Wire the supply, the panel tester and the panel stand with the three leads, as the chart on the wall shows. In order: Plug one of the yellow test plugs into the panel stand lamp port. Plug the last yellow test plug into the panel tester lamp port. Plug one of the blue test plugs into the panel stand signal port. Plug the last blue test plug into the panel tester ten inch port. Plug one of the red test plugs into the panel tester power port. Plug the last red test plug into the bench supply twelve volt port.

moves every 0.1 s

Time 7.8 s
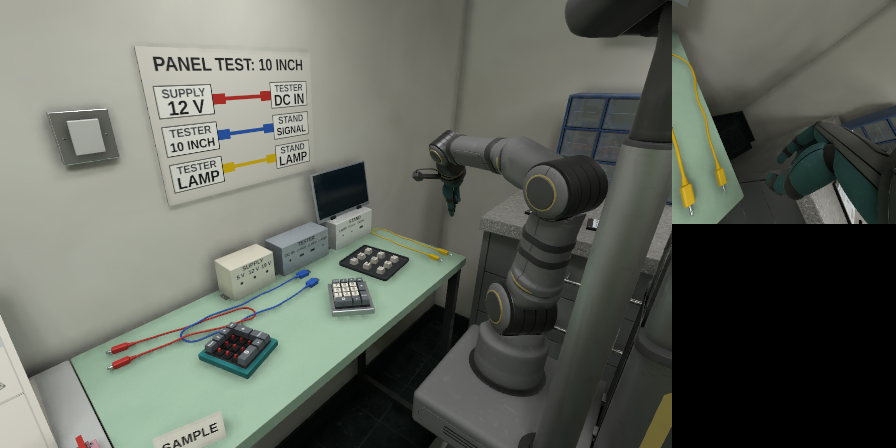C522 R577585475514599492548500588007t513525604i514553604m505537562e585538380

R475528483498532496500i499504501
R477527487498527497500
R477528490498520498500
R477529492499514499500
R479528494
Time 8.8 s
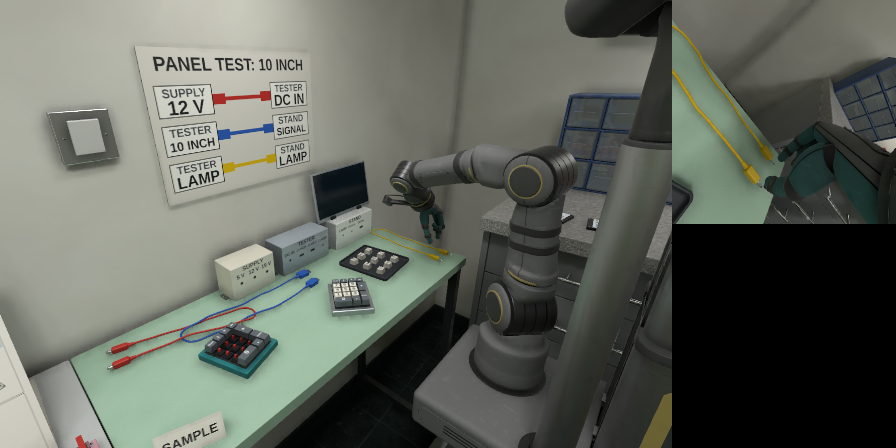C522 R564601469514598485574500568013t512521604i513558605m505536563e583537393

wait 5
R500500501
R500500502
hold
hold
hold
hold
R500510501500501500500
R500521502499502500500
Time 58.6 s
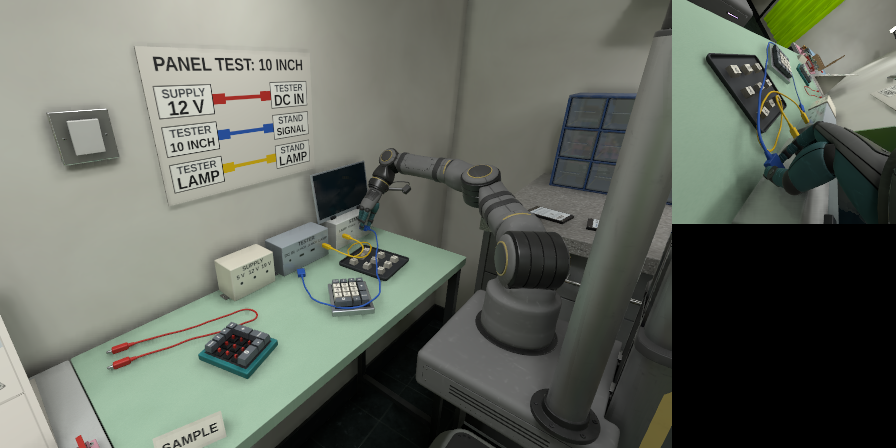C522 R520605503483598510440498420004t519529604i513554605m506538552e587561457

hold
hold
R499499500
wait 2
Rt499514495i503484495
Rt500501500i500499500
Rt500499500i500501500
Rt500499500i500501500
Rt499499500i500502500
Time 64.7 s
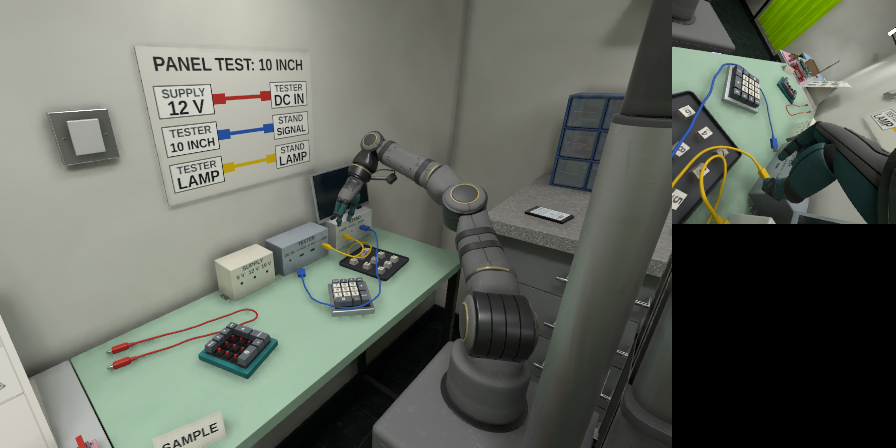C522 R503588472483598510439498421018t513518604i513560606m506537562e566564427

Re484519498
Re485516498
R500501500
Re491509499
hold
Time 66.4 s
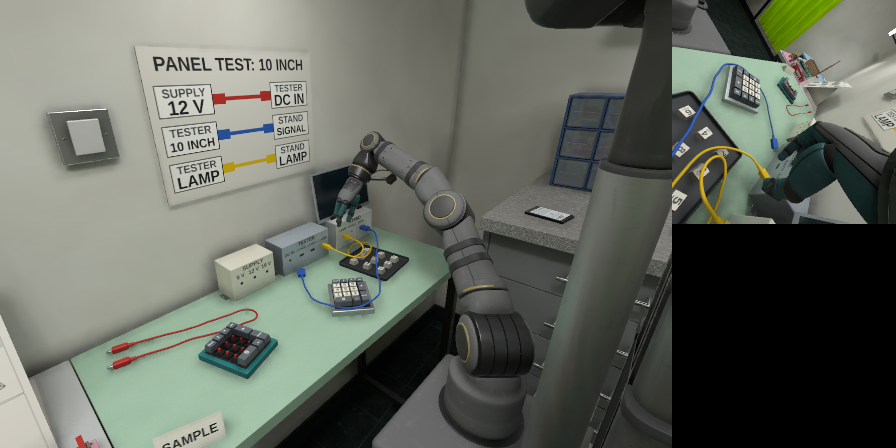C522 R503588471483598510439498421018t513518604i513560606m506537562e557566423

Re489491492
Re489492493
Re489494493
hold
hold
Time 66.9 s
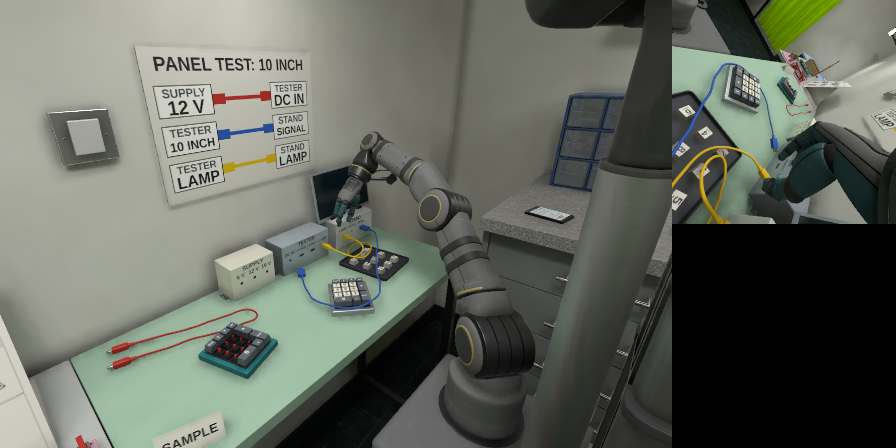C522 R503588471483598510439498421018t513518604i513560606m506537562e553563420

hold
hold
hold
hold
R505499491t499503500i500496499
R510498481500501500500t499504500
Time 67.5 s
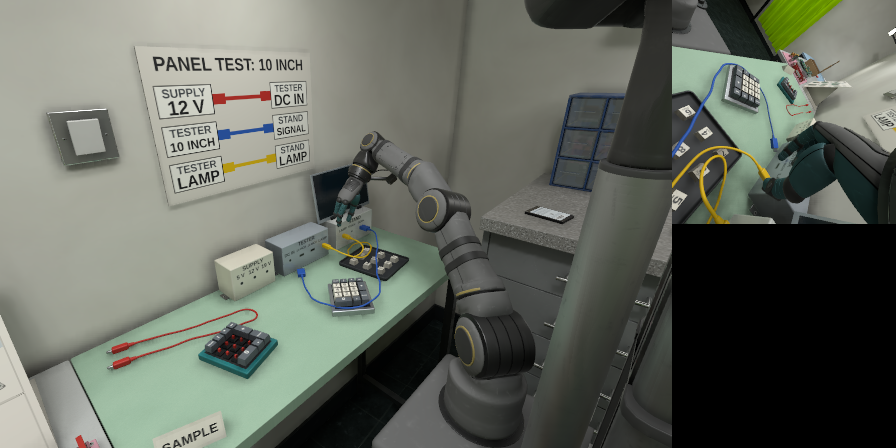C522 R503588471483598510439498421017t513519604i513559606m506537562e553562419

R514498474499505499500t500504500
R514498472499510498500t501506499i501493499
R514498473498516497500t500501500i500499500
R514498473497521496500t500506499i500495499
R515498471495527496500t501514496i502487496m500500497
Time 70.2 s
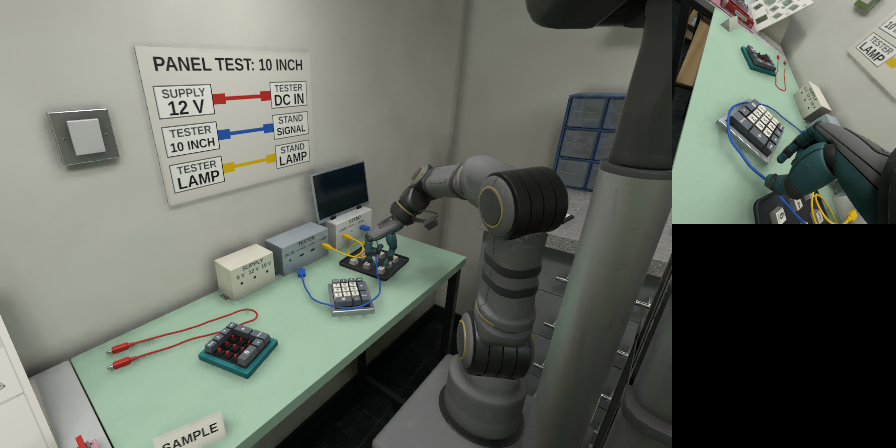C522 R523600434500600500400500498010t513523604i513555605m505537562e560537362

R500530493
R500525495
R500516497
hold
hold
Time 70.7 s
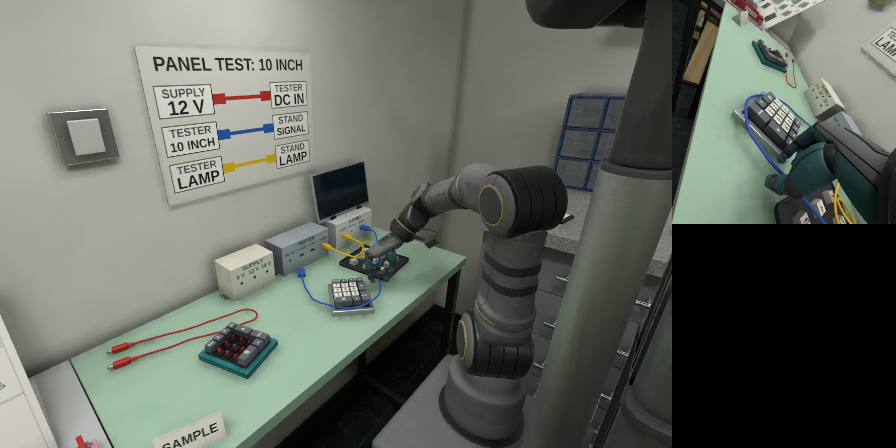C522 R523610432500600500400500495010t513523604i513555605m505537562e560537363

Rt500503500i500497500
Rt500505500i500495500
hold
Rt500504500i501495500
Rt500504500i501495500
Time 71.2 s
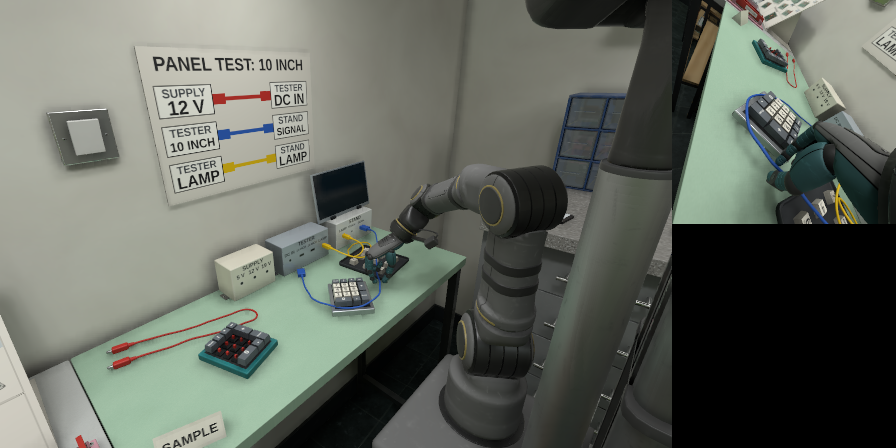C522 R523610432500600500400500495003t513528604i513550606m505537562e560537363

Rt500504500i501495500
Rt500504500i501495500
Rt499504500i500495499
Rt499505500i500494499
Rt500506500i501494499
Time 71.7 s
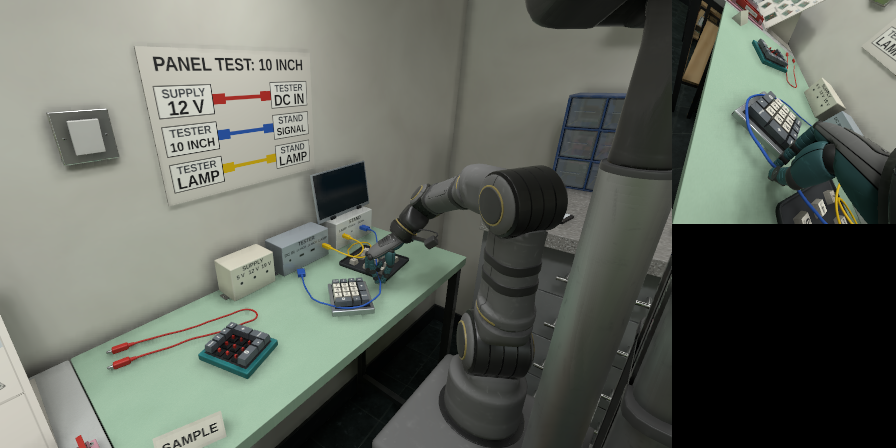C522 R523610432500600500400500495000t513532605i514545606m505537562e560537363

Rt500506500
Rt500508499i501493498
Rt500509497i501492497
Rt501514495i502487495m500500497
Rt501519493i503481492
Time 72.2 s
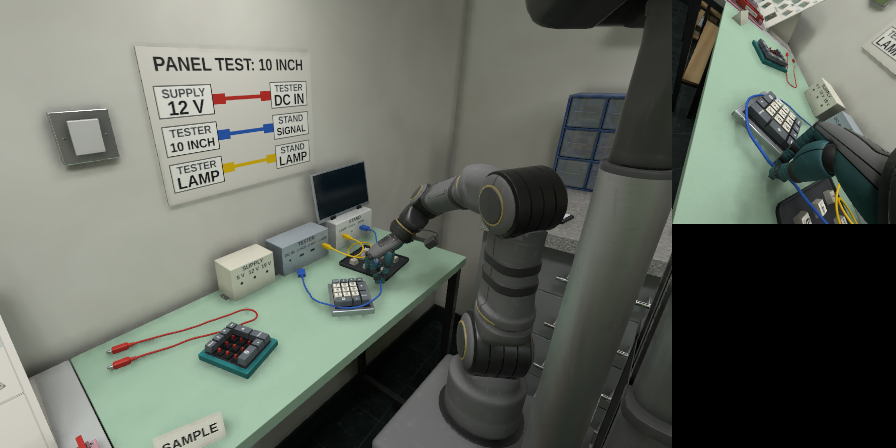C522 R523610432500600500400500495000t513534606i514544606m505537562e560537363

Rt501519493
Rm500500497
hold
Rm500500497
Rm500500497
hold
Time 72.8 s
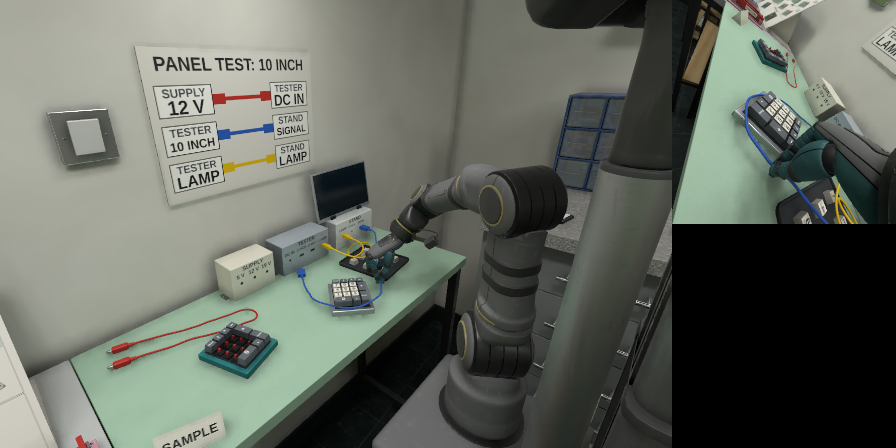C522 R523610432500600500400500495000t514535605i515542605m505537556e560537363

R500499500m500500498
R500493500m500500498
R501484499
R501472497m500501498
R501463495
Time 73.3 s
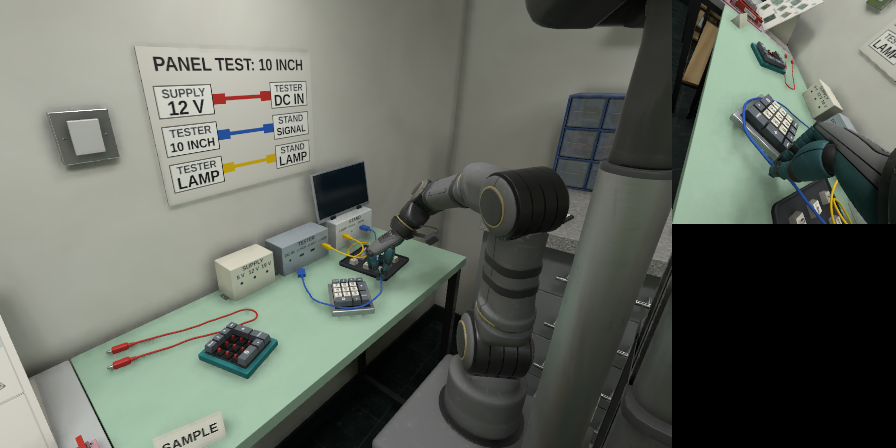C522 R523606431500600500400500496000t514535605i515542605m505537553e560537362

R501458494
R501456494499499500500
R501460495
R501465495
R501476496
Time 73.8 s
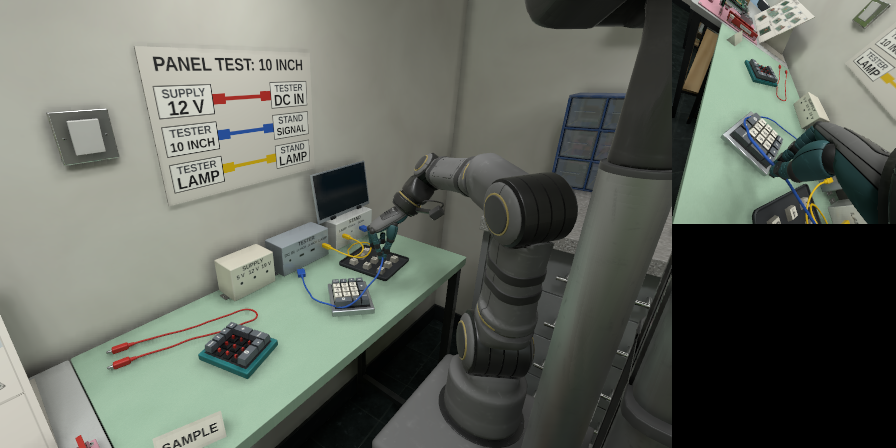C522 R524591430500600500400500495000t513535605i515542605m505538552e560538357

hold
hold
hold
hold
hold
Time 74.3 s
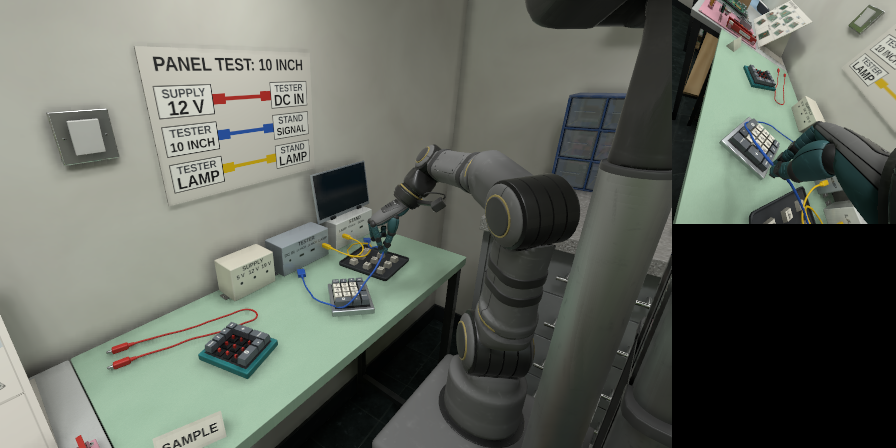C522 R524588429500600500400500495000t513536605i515542605m505538552e560538356

hold
R500495506
R501489510
R502483516
R502479519501501500500
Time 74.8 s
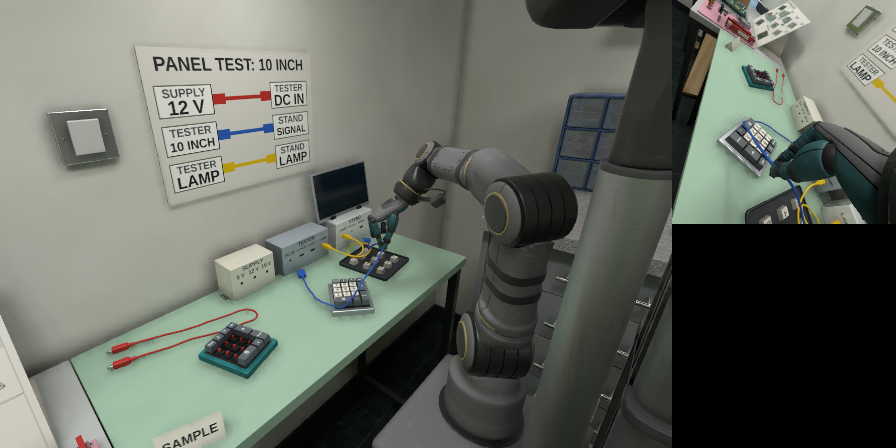C522 R524586431500600500400500495000t513536605i515542605m505538552e560538358

R502479519
R502481517
R502487512
hold
hold
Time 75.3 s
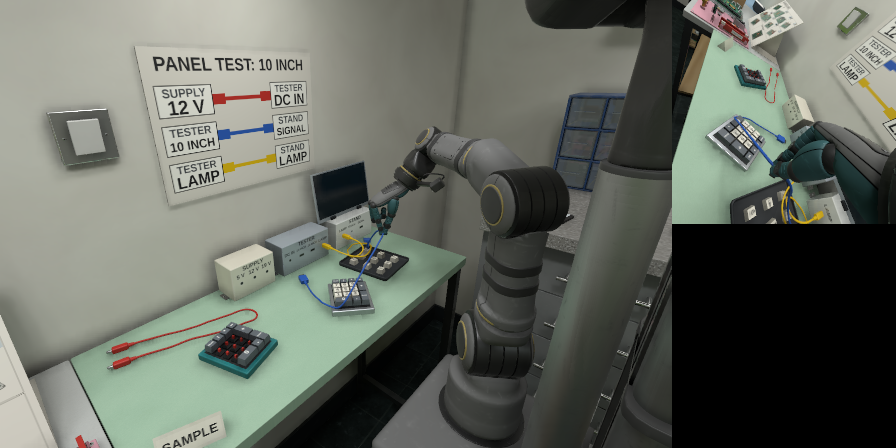C522 R525579436500600500400500495000t513536605i515542605m505538552e561537363

hold
R500499501
hold
hold
hold
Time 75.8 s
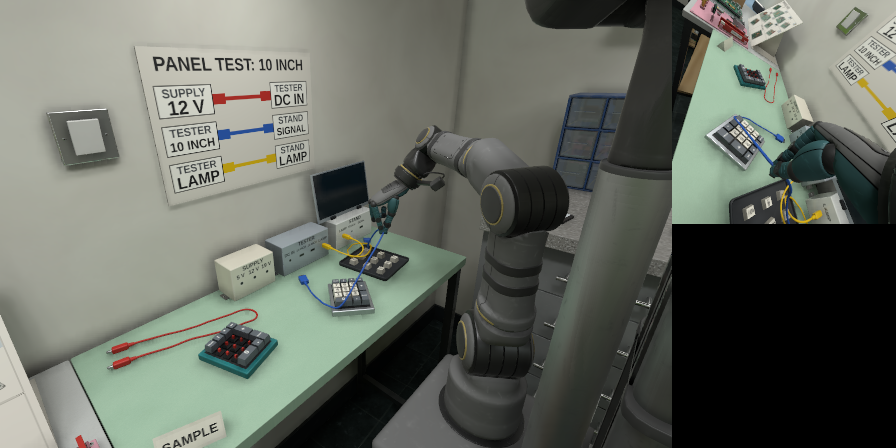C522 R525579436500600501400500496000t513536605i515542605m505538552e561537363

R505493505
R510486510
R519480516
R527477521
R535481523
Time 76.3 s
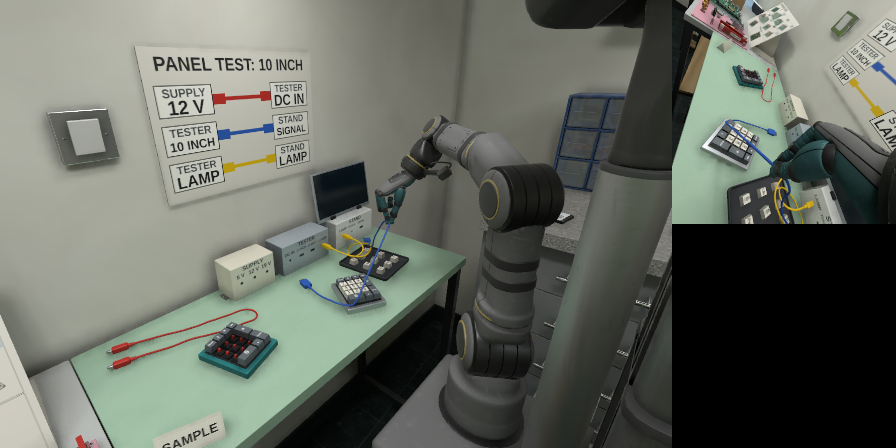C522 R530574441500600501400500496000t513536605i515542605m505538552e562537367

R541487522
R545496520
R545505517
R543516512
R538525507
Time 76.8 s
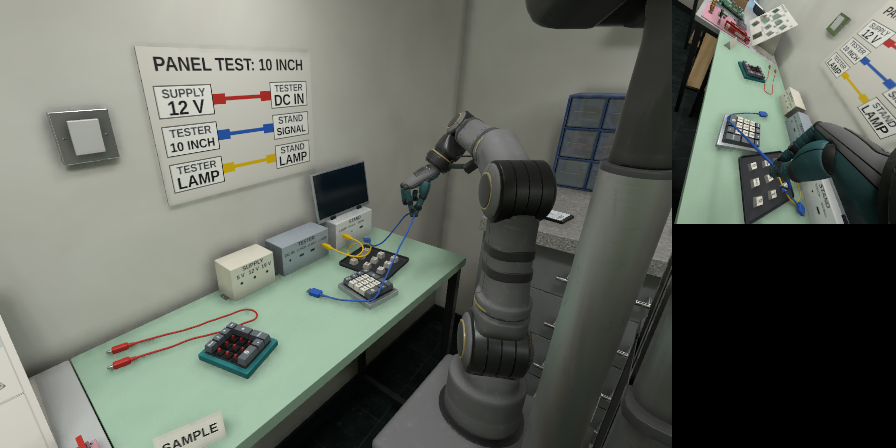C522 R546574447500600501400500495000t513536605i515542605m505538552e564537374

R534533503499500499500
R529537500
R524535498
R519530497
R513521498
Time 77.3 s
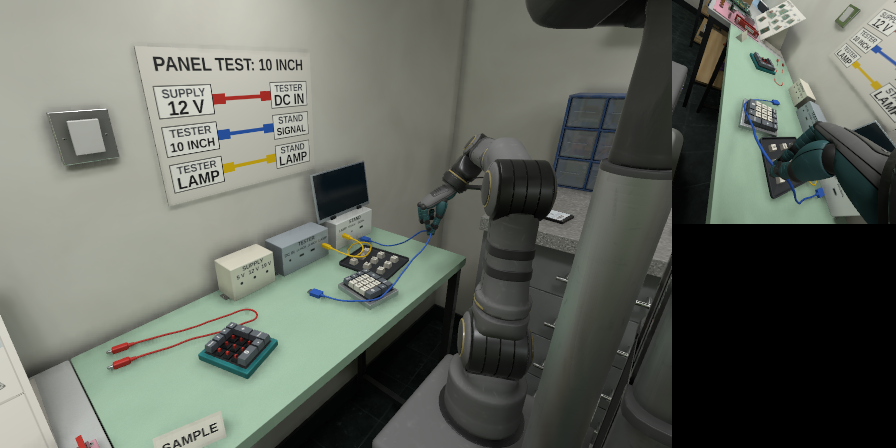C522 R556586447500600500400500496000t513536605i515542605m505538552e565537375

R507512499500499500500
hold
hold
hold
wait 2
R500508500
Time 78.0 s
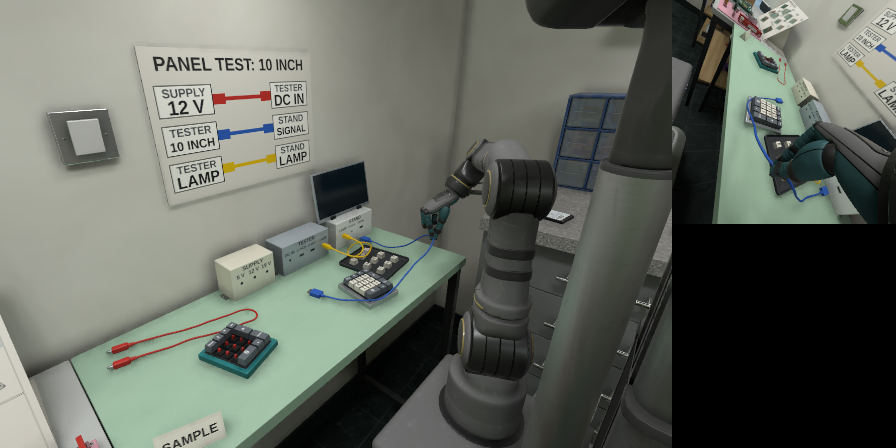C522 R557589447500600500400500495000t513536605i515542605m505538552e565537376

R500518500
R501529499
R502537499
R502542498500501500500
R502544498
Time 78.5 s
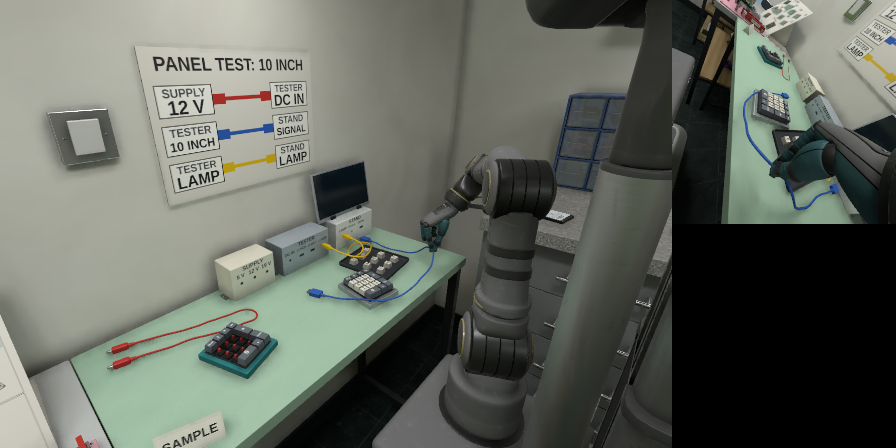C522 R558598447500600500400500495000t513535605i515542605m505538552e566537377

R501541498
R501537499
R501530499
R501523499t501517494i502484493
R500514500t501510496i501490496m500499502
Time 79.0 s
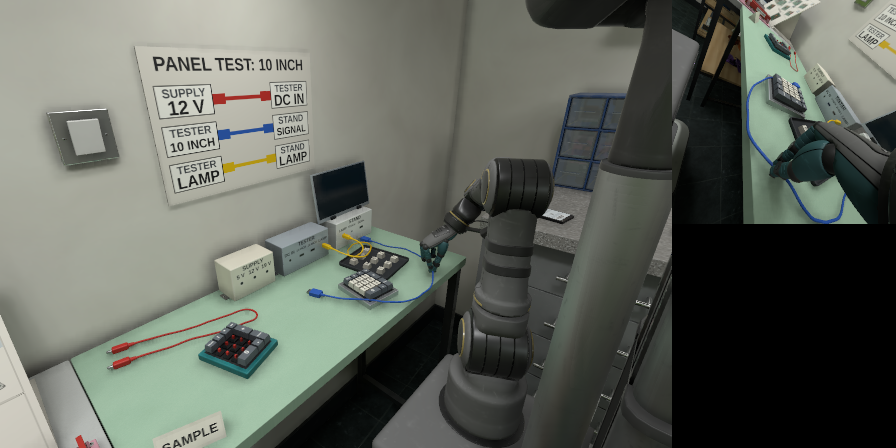C522 R558612446500600500400500496000t513535605i515542605m505538552e567538379

Rt500498498i499503499m500498506
Rt500489499i498513501m500499506
Rt500488499i498513500m500499507
Rt501489499i498511499m500500502
R500500500t500496500i499504499m500500502
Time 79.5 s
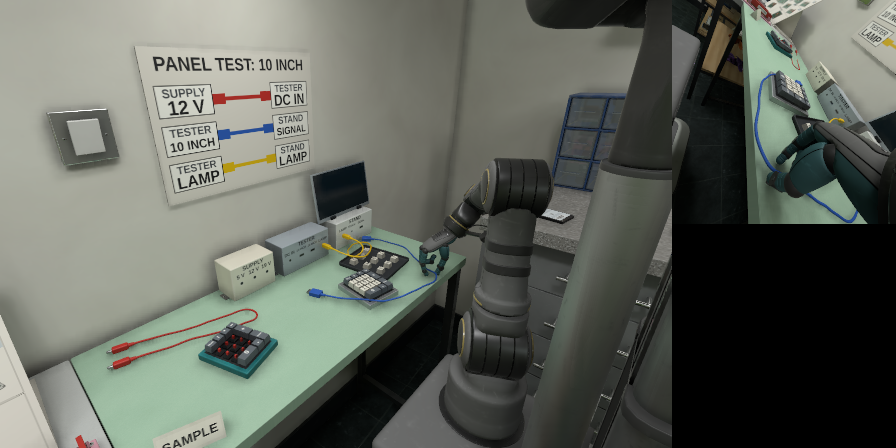C522 R558614446500600500400500496008t513524604i513554605m505536560e567538380

Ri500501500m500500502
Ri500499501m500500502
hold
Rt500501500
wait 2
R502488501t500495500i500505500
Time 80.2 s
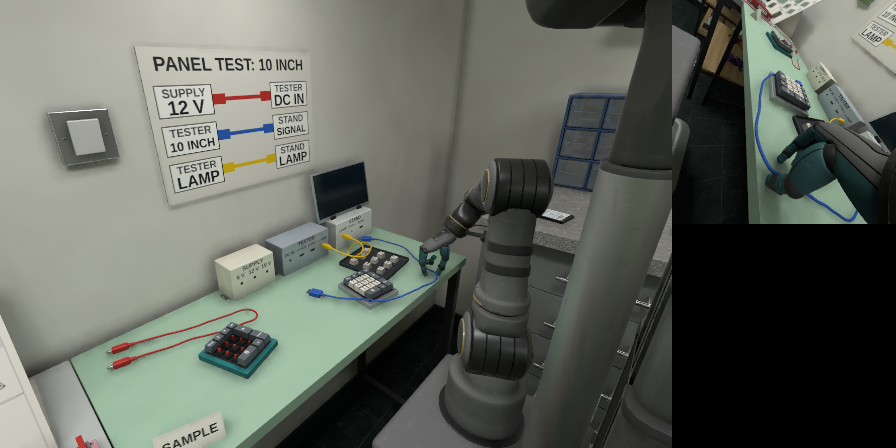C522 R558614446500600500400500496009t513524604i513555606m505536562e567538380

R505476501500501500500t500493500i500507500
R505466502499505500500
R504464503497511500500
R499469509495517500500
R494475516493523501500
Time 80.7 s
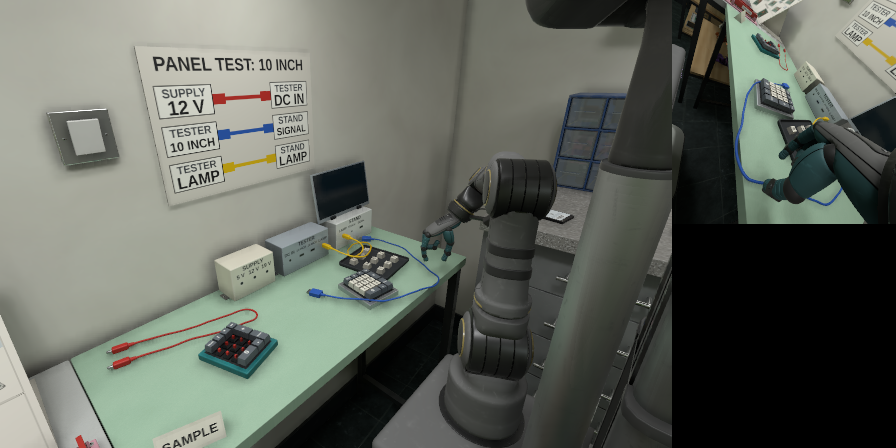C522 R560604446500600498400500504019t513517604i513562606m505536562e566537377

R489480525492529502500
R485485531491534503500
R483489536491537504500
R482492538491539504500
R482494539491540505500
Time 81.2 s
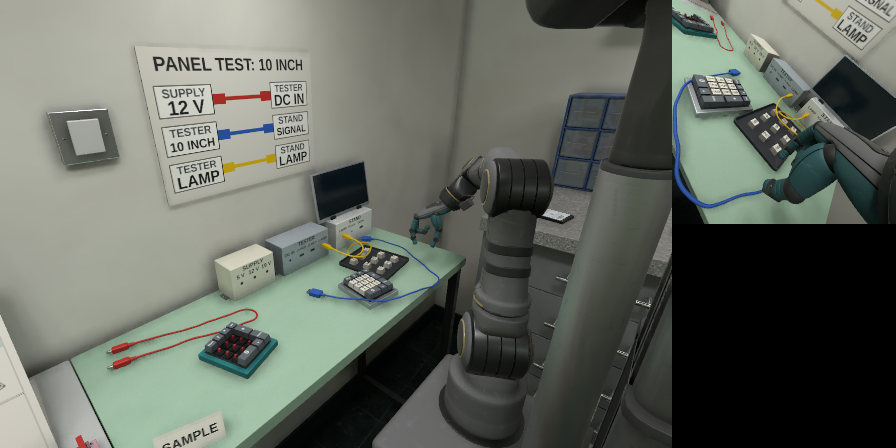C522 R554598458493599486412500548019t513517604i513562606m505536562e566538379

R482495540492540506500
R482495540493540508500
R482496540493540509500
R482496539494540509500
R482496539495540510500
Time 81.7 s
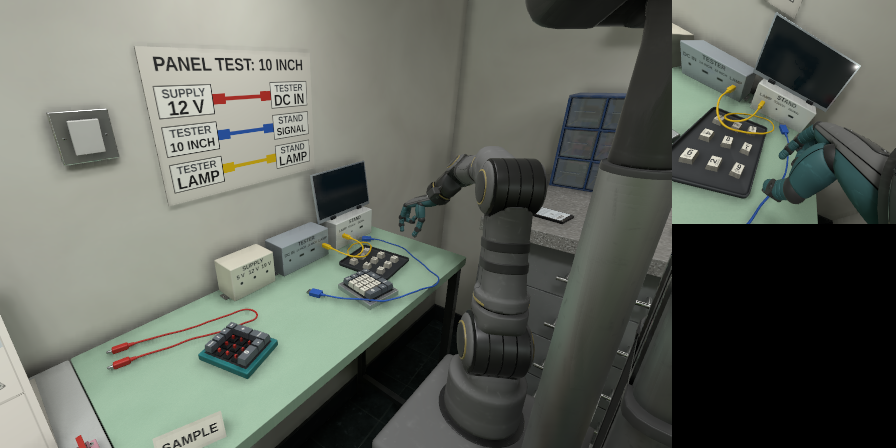C522 R546596473476596484447501585019t513517604i513562606m505536562e566538382

R482497538496540510500
R482498538498540510500
R483501536499538510500
R483504534500536510500
R485507531500532509500
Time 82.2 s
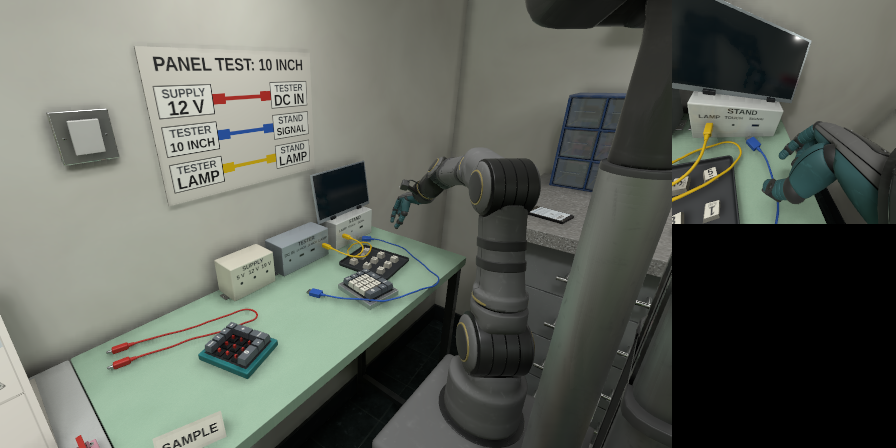C522 R539596486459591497494501600019t513517604i513562606m505536562e564539385

R486509528501527507500e498502510
R487513527501521505500e499504515
R487517526501515504500
R488520524
R490519520
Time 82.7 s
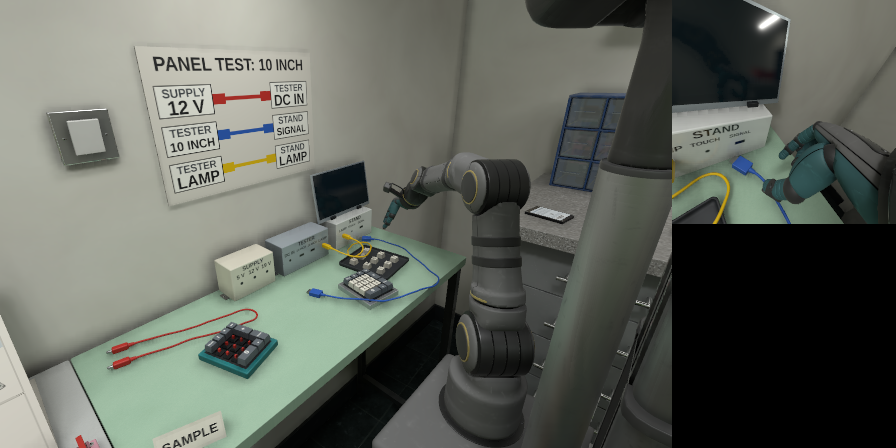C522 R534601496453588507517501598019t513517604i513562606m505536562e563541390

R493514513
hold
hold
hold
R500501501
hold
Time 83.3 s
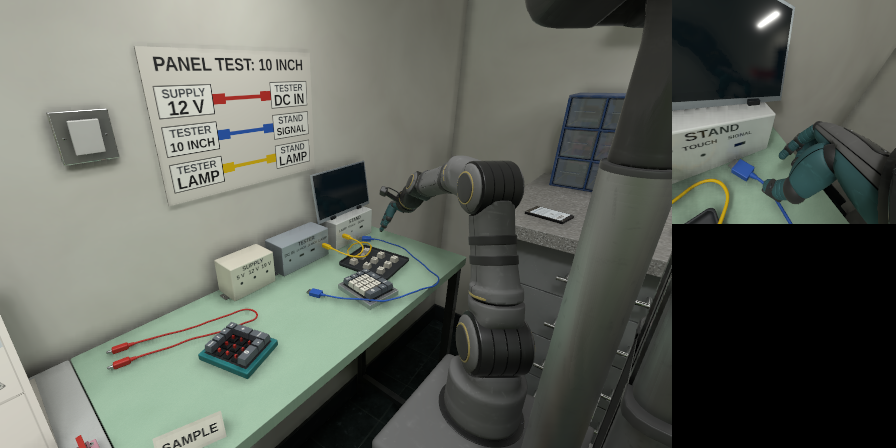C522 R533604499453588508518500598019t513517604i513562606m505536562e563542394

hold
hold
R492507502
R484516503
R477524505500500499500
R474527505
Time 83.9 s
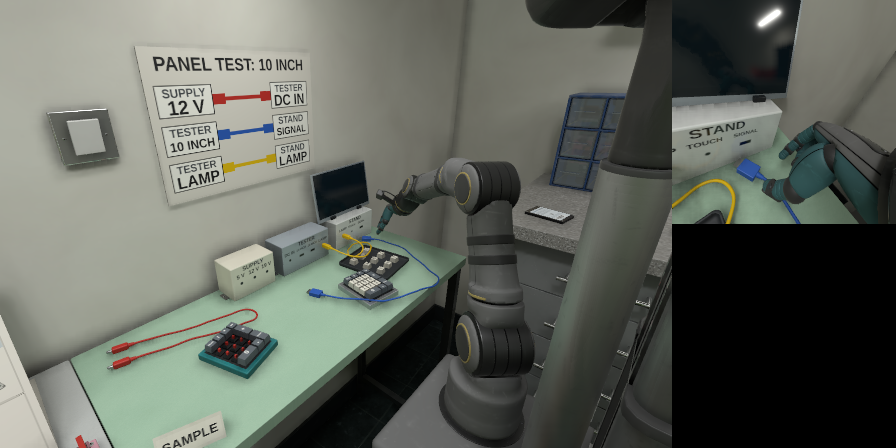C522 R530607499453588508518500598019t513517604i513562606m505536562e562543396

R477525504
R482521503
R489514502
hold
hold
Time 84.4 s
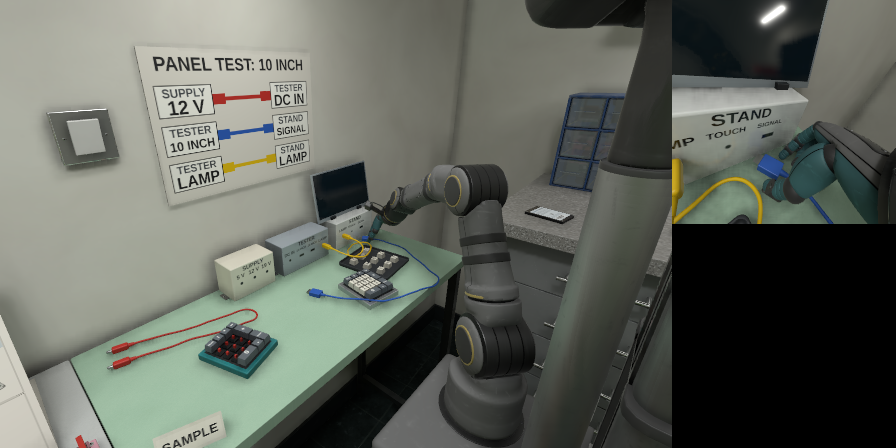C522 R524614501454588508518500598019t513517604i513562606m505536562e559545400

Rt500503500i500496500
R499502500500500500500t500505500i500494500
hold
Rt500505500i500493499
Rt500505500i500492499
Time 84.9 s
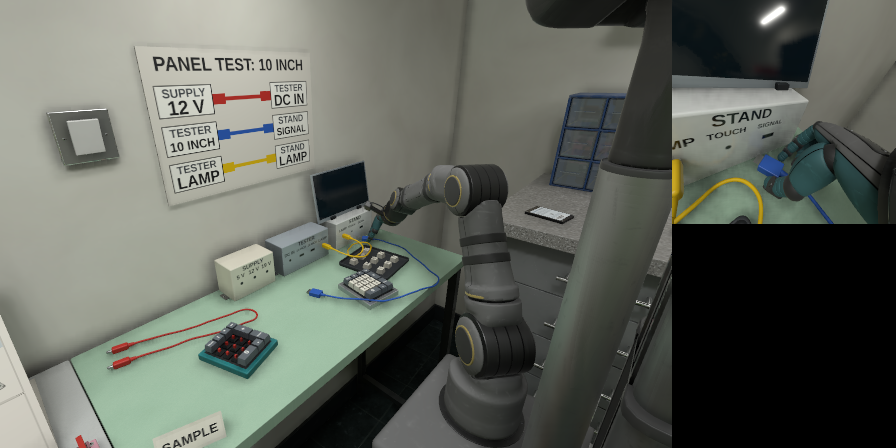C522 R523614501454588509518500598014t513521604i513558606m505536562e559545400

hold
Rt499505500i500495500
Rt499501500i500499500
Rt500507498i501495498m500500499
Rt501512496i502490496m500500497
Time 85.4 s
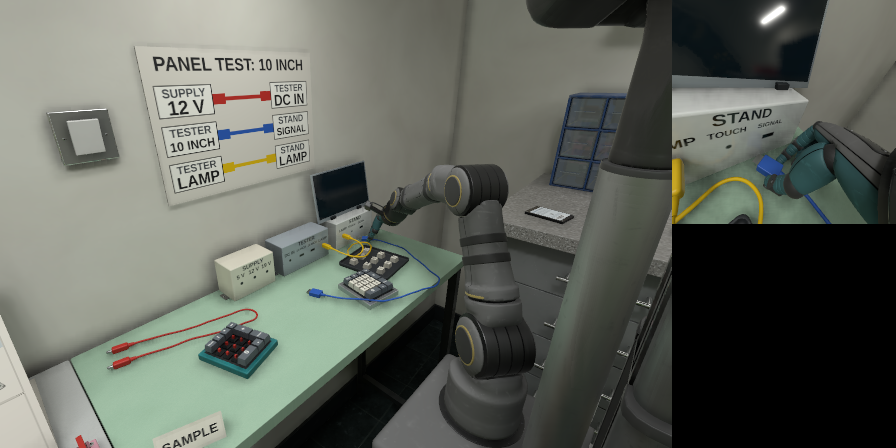C522 R523614500454588509518500598009t513522605i513552605m505536562e559545400

Rt501515496i502488496
Rm500500497
Rm500500497
hold
Ri502488496m500500497
hold
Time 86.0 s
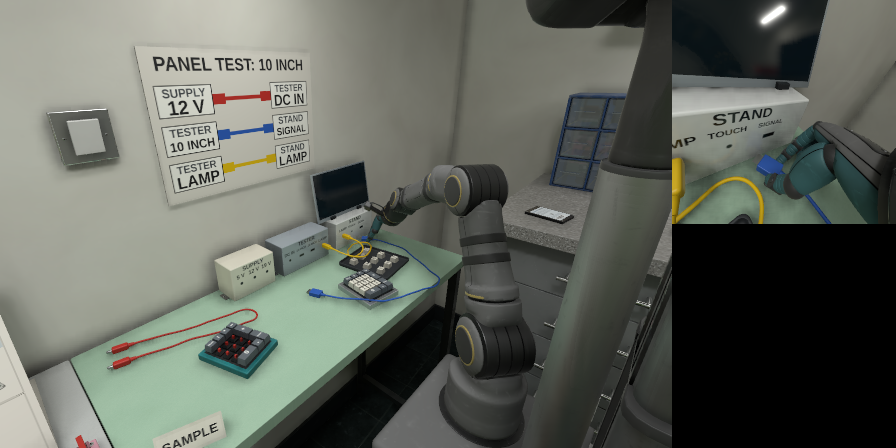C522 R523614500454588509518500598008t514523604i513551605m505536556e559545400

hold
R504498497500503500500m500500498
R507495493500506500500
R510493489500513500500
R510490488500519500500t500509498i501492498m500501499
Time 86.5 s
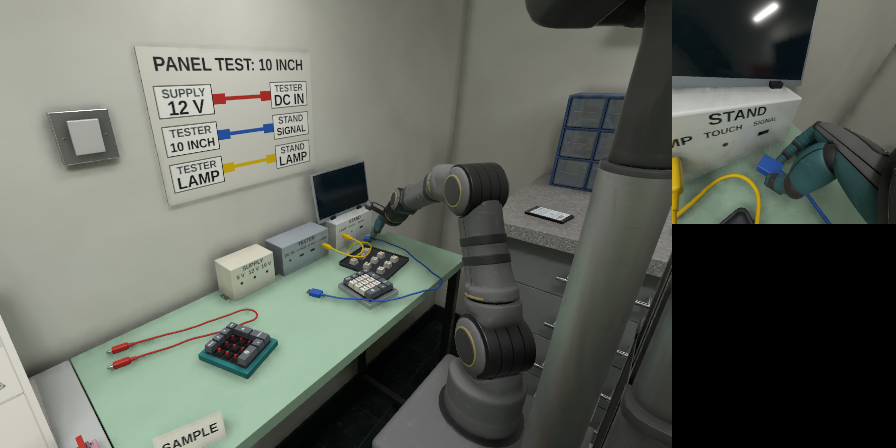C522 R525613499455588512525500597007t513524604i513551605m505537554e558544397

R510490487500526500500t499505499i500495499
R510488487500530500500t500507498i501494498
R510487488501530500500t500508498i501492497
R509487490501528499500t501510497i502490496
R509486491501521499500t501511497i501489496
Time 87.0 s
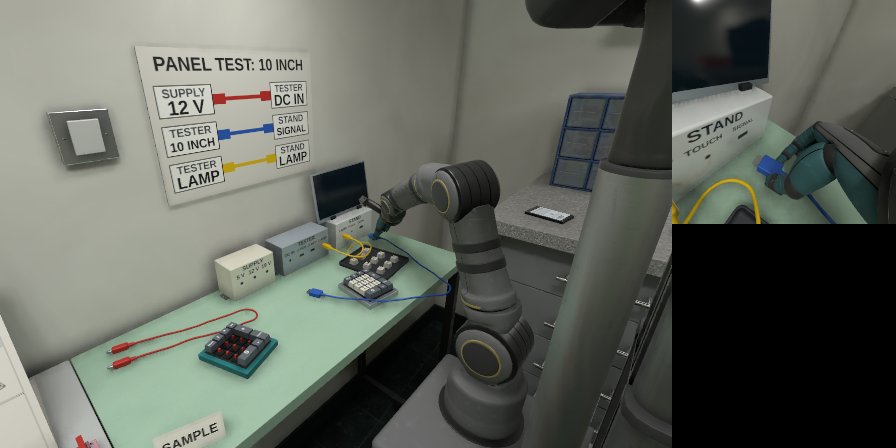C522 R529609494461588526557500582008t513523604i513551605m505537553e550541388

R509486492501514499500t502512496i502488496
R507489494t502513496
Rt501509498i501492498m500500499
Rt500505499i500495499
Rm500500501
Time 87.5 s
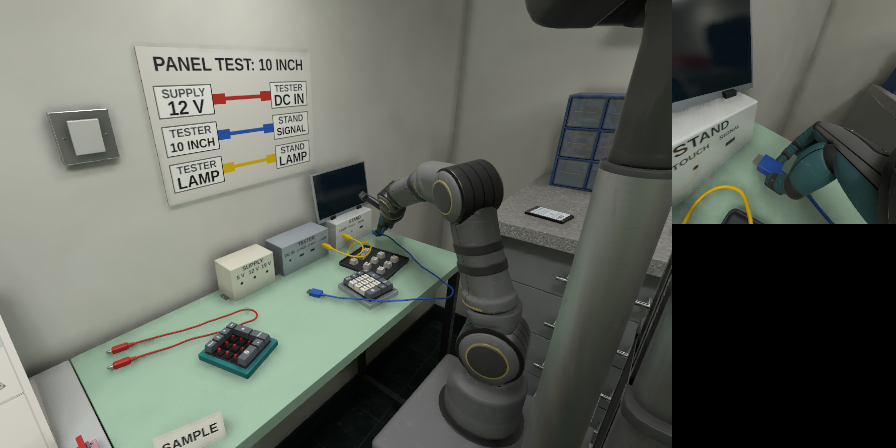C522 R531606493464588531564499577008t513524604i513552605m505537553e550540385

Ri501494498
hold
hold
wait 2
R499499500
hold
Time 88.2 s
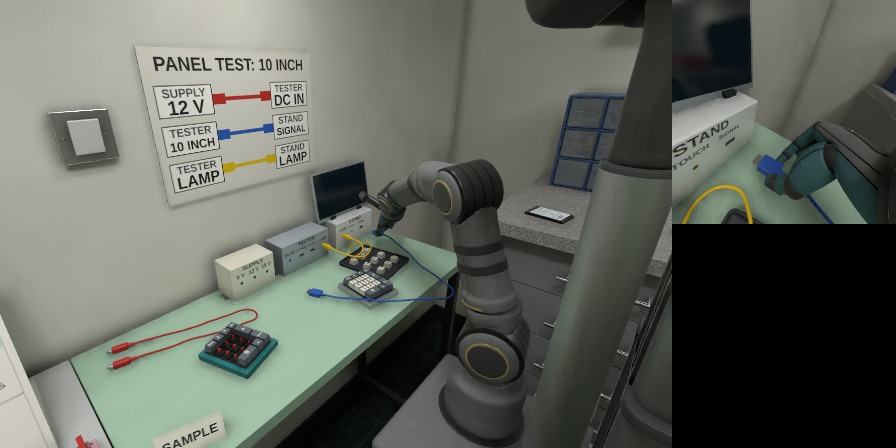C522 R531606493464588530564499577009t513523604i513552605m505537554e550540385

hold
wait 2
R493499507500502499500
R486498513499503499500
R480498518499503498500
R480499518
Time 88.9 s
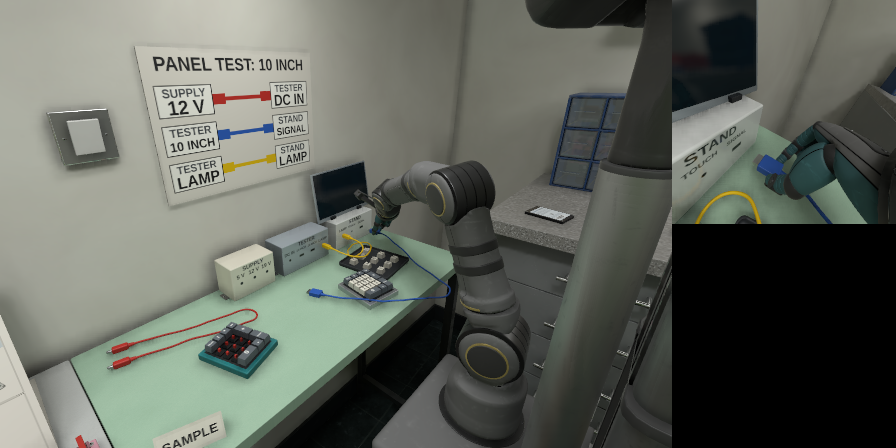C522 R528606495466589531566499576009t513523604i513552605m505537554e547542387

R486499513m500500501
Rt501506499
Rt501505499
hold
hold
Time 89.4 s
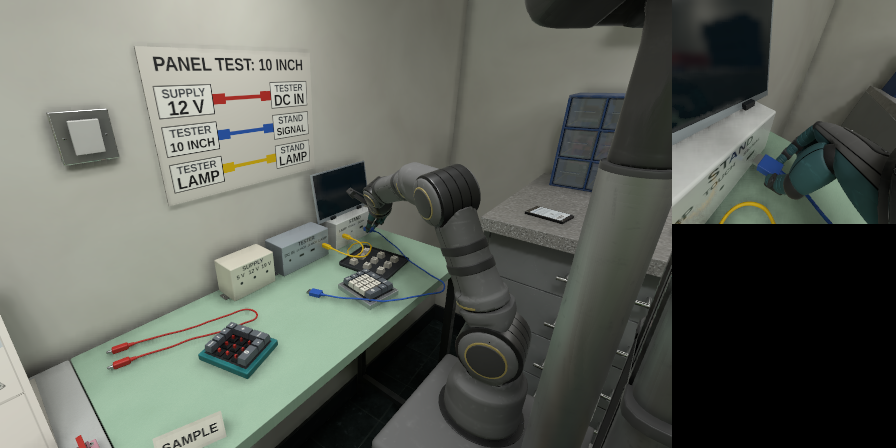C522 R525605498467589531566499575009t514523604i513552605m505537555e544544390

hold
hold
R499500502500499501500
R499501503
R498501504
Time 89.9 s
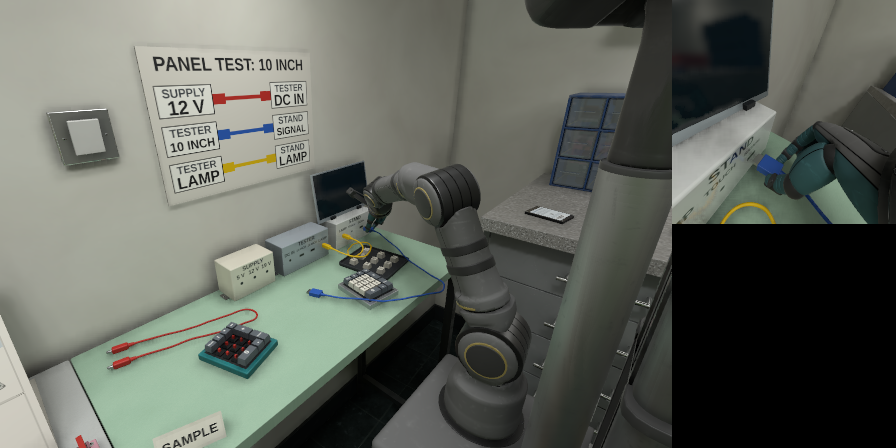C522 R524605498466589531566499575009t514523604i513552605m505537555e544544390

R497500504500499501500
R496500504
R496500504
R495500505
R495500505
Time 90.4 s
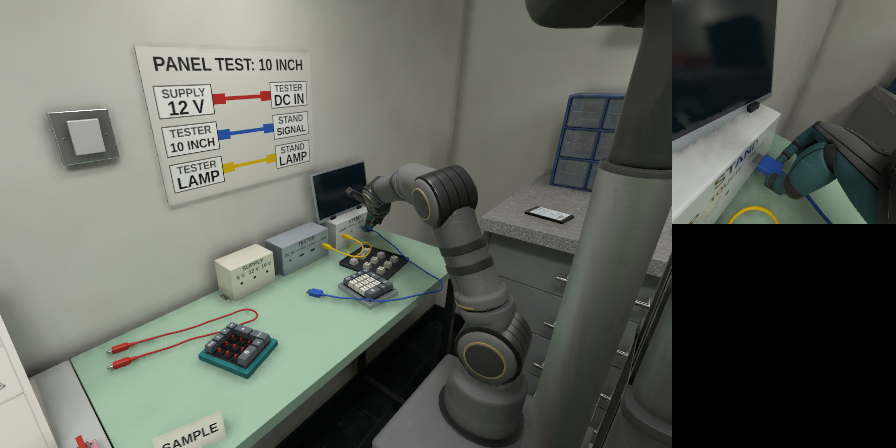C522 R523606500465589530565500576009t513523604i513552605m505537555e543544391

hold
R496500503t501507498i501493498
Rt502508498i501492498m500500499
Rt503510498i502490497
Rt503511497i502489496
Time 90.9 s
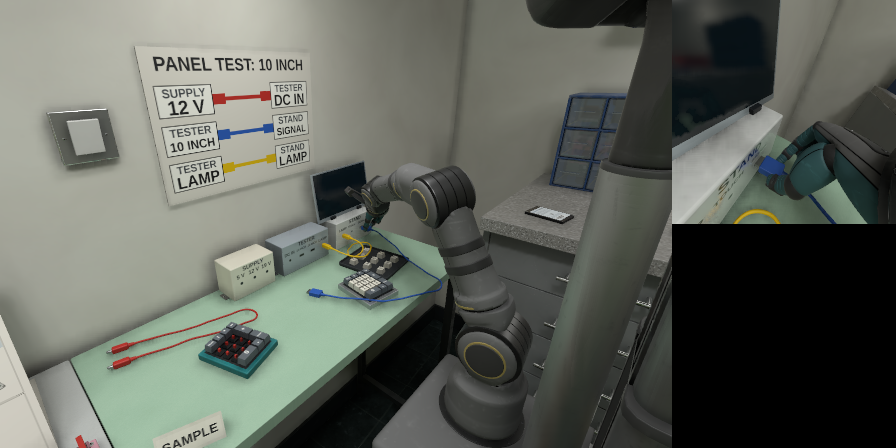C522 R523605501465589530565500576008t512524604i513552605m505537554e542545392

Rt503512497i502488496m500500499
Ri502487496
Rt504512497
hold
hold
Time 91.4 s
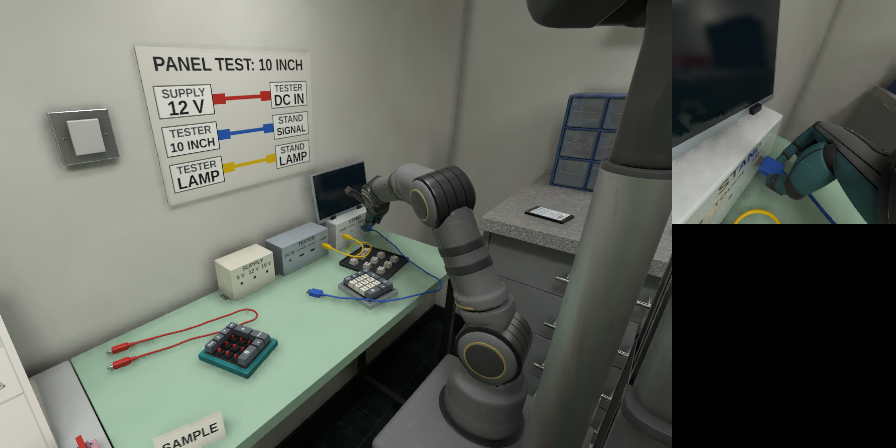C522 R523605501465589530565500576008t512524604i513551605m506537553e542545392

R496500501t505520493i504480491
R495500502t505528488i505473486
R494500502t506529488i506473486
R493501503i506472486
R493501503
